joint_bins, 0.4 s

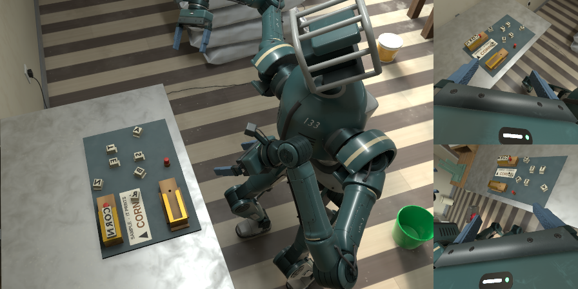R joints 84 126 -53 118 -37 80 -14, 262 -412 345, 55 52 -65, 40 -85 -33, 110. L joints 80 37 -37 127 -89 89 15, 372 51 349, 36 -65 -66, -92 -37 -13, 110. Torso joints 396. Base. Camera 728 581 1231, -31 -53 -79, -87 50 0

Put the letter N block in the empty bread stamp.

128 128 128 128 128 128 128 255 128 128 128 128 128 128 128 255 128 171 74 109
